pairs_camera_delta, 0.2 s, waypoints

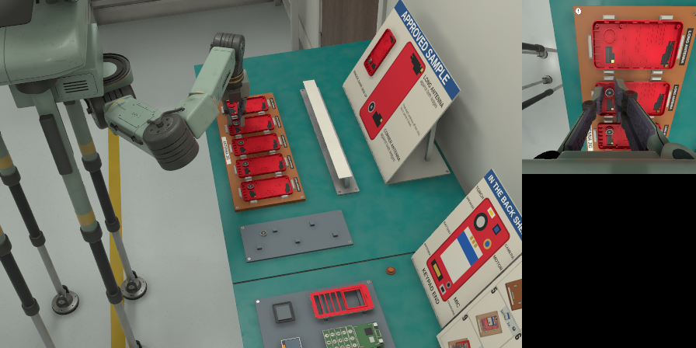R -71 -155 1841, 3 65 76, 98 -16 9, 18. Base. Camera 1203, -5 -72 -70

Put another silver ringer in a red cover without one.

position x=+0 y=+0 z=+0 rotation rx=+0.0 ry=-0.2 rz=+0.0 grip=+11 | base forward=+0 left=+0 turn_left=+0.0
